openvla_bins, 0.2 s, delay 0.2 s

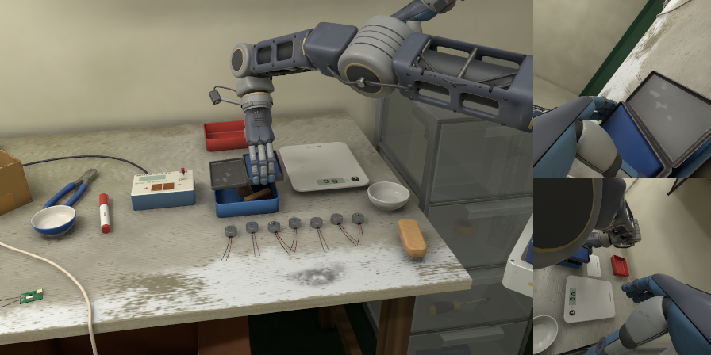R 243 -216 944, 3 87 49, -80 -28 54, 81, tips 13 -10 103, 18 89 104, 3 90 105, -11 90 102. L -22 -21 1047, 3 87 49, -13 -48 87, 81, tips 12 21 98, 18 -98 99, 3 -98 101, -11 -98 98. Camera 574, -2 -87 -49

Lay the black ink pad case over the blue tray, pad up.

128 128 128 128 128 128 255 128 128 128 128 128 128 128 128 128 128 128 128 128 139 134 126 126 132 255 128 128 128 128 128 128 128 128 128 128 128 128
